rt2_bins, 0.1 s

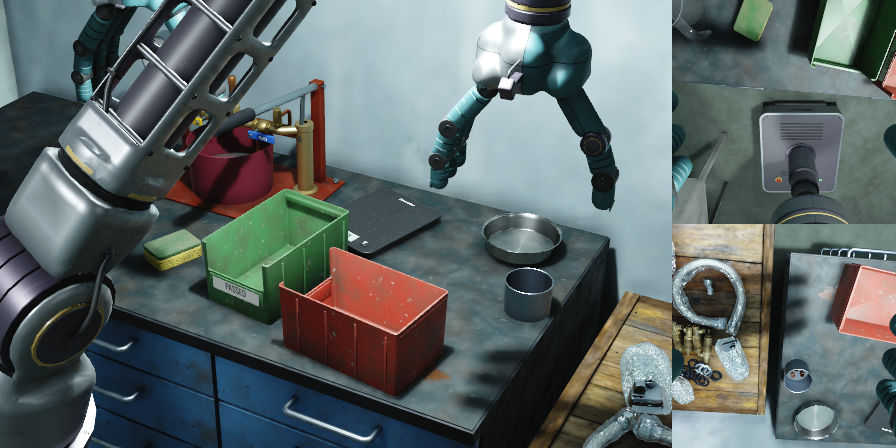R 680 -517 1258, 0 0 -100, 0 100 0, 194, tips 0 -113 232, 37 109 235, 0 109 235, -37 109 235. L 712 111 1264, 0 0 -100, 0 -100 0, 194, tips 0 113 232, 37 -110 235, 0 -110 235, -37 -110 235. Camera -675 -872 1985, 78 37 -50, 42 -91 -1

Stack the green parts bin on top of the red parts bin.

0 133 138 123 128 129 126 32 128 130 127 128 124 127 128 124 127 128 124 127 128 127 122 128 128 126 32 128 126 128 128 131 128 128 131 128 128 131 128
